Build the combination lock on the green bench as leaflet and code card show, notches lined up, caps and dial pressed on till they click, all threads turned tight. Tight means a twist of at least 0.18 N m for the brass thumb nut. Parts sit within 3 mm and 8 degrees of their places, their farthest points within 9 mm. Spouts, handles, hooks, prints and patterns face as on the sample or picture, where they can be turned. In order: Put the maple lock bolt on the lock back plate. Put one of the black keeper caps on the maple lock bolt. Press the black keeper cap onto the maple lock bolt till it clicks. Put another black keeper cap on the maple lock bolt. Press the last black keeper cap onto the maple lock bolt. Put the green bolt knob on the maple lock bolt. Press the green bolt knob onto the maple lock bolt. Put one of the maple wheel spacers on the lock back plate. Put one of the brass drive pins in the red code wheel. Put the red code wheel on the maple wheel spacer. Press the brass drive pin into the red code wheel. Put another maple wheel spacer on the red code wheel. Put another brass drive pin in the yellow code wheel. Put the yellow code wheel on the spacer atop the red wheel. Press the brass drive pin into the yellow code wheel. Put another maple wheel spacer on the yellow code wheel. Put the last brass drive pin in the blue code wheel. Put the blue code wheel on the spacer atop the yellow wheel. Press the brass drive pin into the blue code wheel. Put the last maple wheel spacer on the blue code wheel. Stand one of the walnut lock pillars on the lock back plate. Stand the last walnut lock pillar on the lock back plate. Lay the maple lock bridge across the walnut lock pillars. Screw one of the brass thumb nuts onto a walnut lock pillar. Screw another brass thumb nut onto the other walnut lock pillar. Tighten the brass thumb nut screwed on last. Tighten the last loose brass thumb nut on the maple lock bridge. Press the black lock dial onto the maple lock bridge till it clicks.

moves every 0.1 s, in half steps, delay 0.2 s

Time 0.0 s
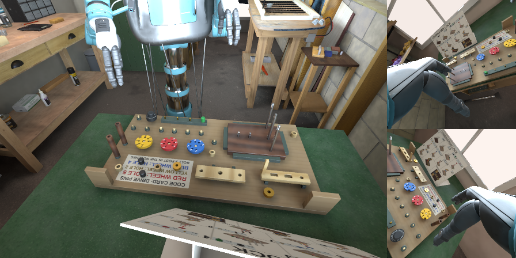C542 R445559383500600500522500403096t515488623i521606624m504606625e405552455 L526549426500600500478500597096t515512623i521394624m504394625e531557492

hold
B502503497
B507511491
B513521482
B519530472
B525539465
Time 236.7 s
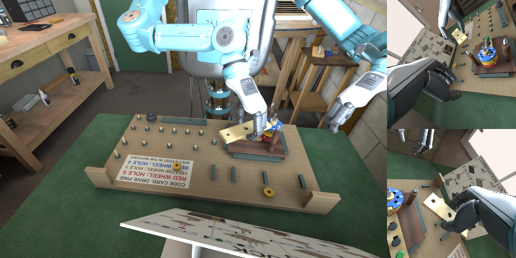C542 R534583347498600502543503410035t515521624i524571625m507571625e460537403 L591582346500600500585500552028t515475625i524432626m506432625e637557419

R538490529502462502500t502519496i499491498m499491497
R538492529502460502500t501518496
R538494529502460502500
R538496529502462502500t501517496i499492498
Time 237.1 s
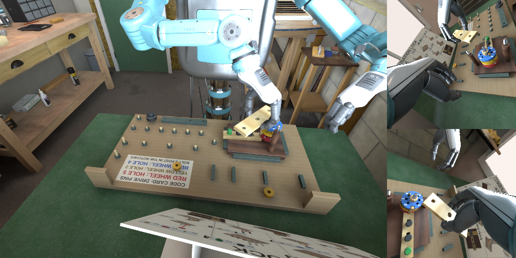C542 R542580353496600504567505426035t515522624i524571625m507571625e463535402 L591582346500600500585500552028t515475625i524432626m506432625e637557419

R538498529502462502500e527482493
R538498529502462502500e527470491
R538502529503462504500e531466492
R538504529501462504500e536478497
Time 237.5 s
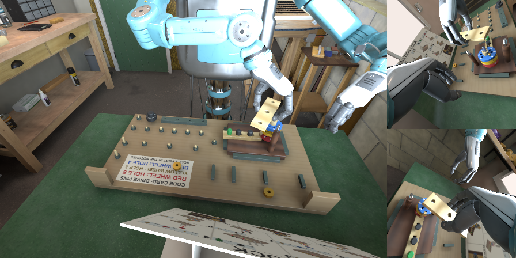C542 R549580359494600504584507446035t515521624i524571625m506571625e468534401 L591582346500600500585500552028t515475625i524432626m506432625e637557419

R533508524500466502500t502518496i499491498e533494502
R527510521500472502500
R520516516500478502500
R515518511500486500500
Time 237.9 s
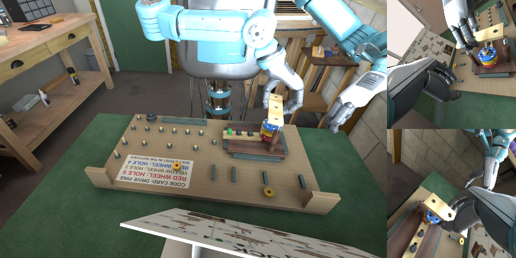C542 R557580365490600502595510471035t515521624i524571625m506571625e475529400 L591582346500600500585500552028t515475625i524432626m506432625e638557419

R507516507502494500500
R503510504
R500506500500500500500
hold
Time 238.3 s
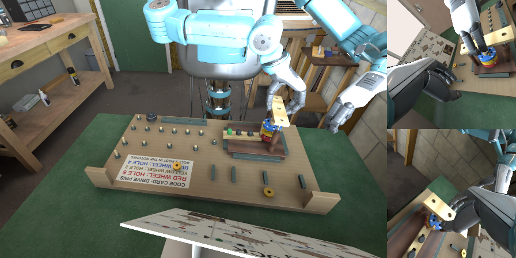C542 R561584368489599502598511485035t516521624i524571625m506571625e479531401 L591582346500600500585500552028t515475625i524432626m506432625e637557419

hold
hold
R500504500498498500500
R500506500496496499500
R500506500
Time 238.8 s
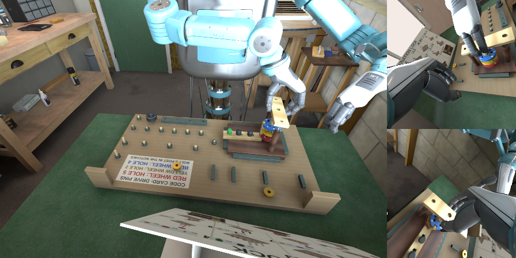C542 R561585368489599501598511485035t516521624i524571625m506571625e479532401 L591582346500600500585500552028t515475625i524432626m506432625e637557419

R498506498
R496506501
R496504501
R496502501499500496500t500518496
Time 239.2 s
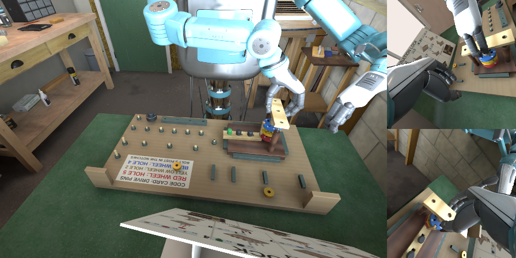C542 R561586368490599499599510487035t516521624i524571625m506571625e478532401 L591582346500600500585500552028t515475625i524432626m506432625e637557419

R498502500498500492500
R498504498497500486500
R498506498497500484500
R498508500500500488500
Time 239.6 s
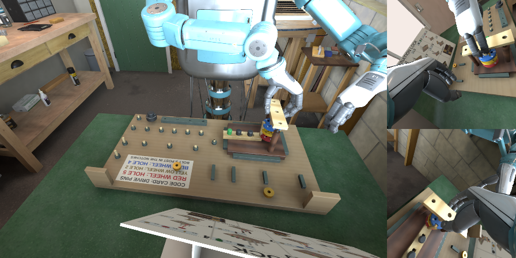C542 R560587368492600499599508487035t515521624i524571625m506571625e476534401 L591582346500600500585500552028t515475625i524432626m506432625e638557419

R500508500
R500510500500500498500
R500508500
R498508500
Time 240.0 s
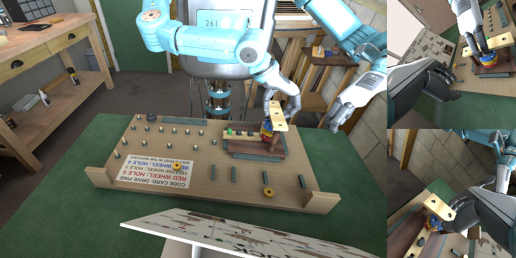C542 R560588368501600498599499487035t515521624i524571625m506571625e472537402 L591582346500600500585500552028t515475625i524432626m506432625e637557419

R500508500
R500514500
R500518500
R498518500
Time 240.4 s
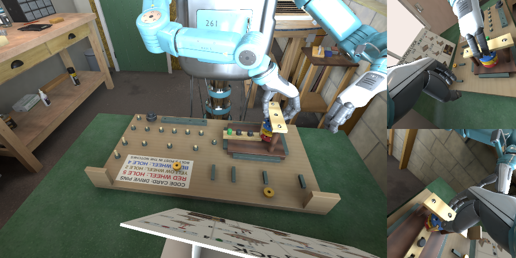C542 R561589368501600497599498487035t515521624i524571625m506571625e472538402 L591582347500600500585500552028t515475625i524432626m506432625e637557419

R500508500t502519496
hold
hold
R500504500
R500502500
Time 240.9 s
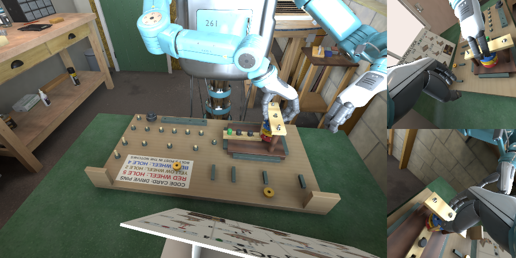C542 R561591368502600497599498487035t515521624i524571625m506571625e473539403 L591582347500600500585500552028t515475625i524432626m506432625e637557419

R500504502496500501500
R500506502492500500500
R500504502490500500500
R500502502490498502500
hold
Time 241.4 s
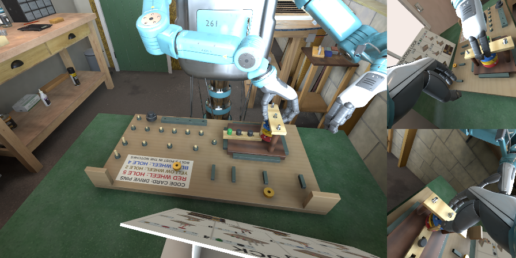C542 R561592368501600494599498487035t515521624i524571625m506571625e472539403 L591582346500600500585500552028t515475625i524432626m506432625e637557419

R502502500498500500500
R500502500
hold
hold
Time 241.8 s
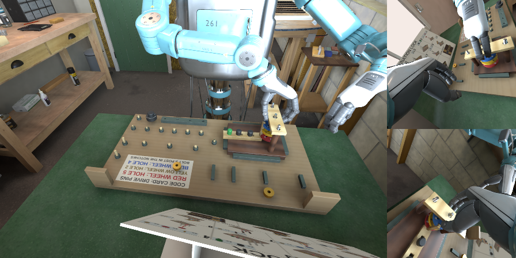C542 R561592368501600490599498487035t515521624i524571625m506571625e471539403 L591582346500600500585500552028t515475625i524432626m506432625e638557419

hold
Rt501509498i500496499m500496499 Lt500504500i500496500m500495500
Rt501500500i500499500m500499500
Rt500499500i500501500m500501500
Rt500499500i500502500m500502500
Rt500499500i500503500m500503500
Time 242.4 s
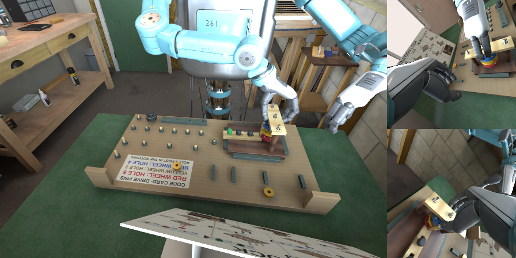C542 R561592368501600490599498487036t515520624i524571625m506571625e471539403 L591582346500600500585500552033t515477625i524429626m506429625e638557419

Rt500498500i500503500m500503500
Rt500493500i500507500m500507500
Rt500494500
Rt500496500
hold
